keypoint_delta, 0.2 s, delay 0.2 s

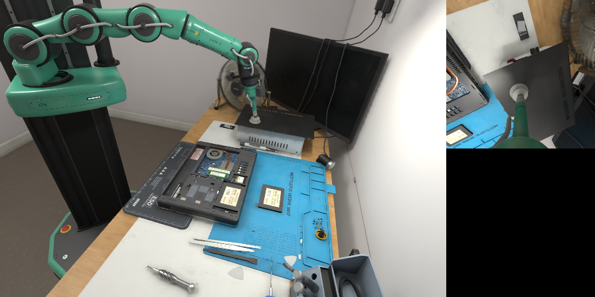R 147 454 835, 23 97 9, 55 -21 81, 0. Camera 548, 2 57 82, 100 -3 0

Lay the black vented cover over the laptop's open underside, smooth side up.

R501495500503499500503499500
